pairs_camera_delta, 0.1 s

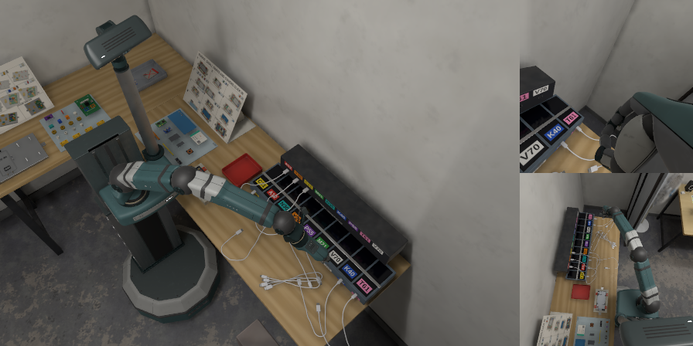R 213 293 1503, 21 40 89, 73 54 -41, 0, tips 17 39 106, 19 51 107, 7 44 65. Base. Camera 1703, -3 -57 -82

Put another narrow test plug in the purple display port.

position x=+0 y=+0 z=+3 rotation rx=-0.1 ry=+0.0 rz=+0.1 thumb thumb_x=+1 thumb_y=+2 thumb_z=-1 index index_x=+0 index_y=+0 index_z=+0 middle middle_x=-1 middle_y=+0 middle_z=+2
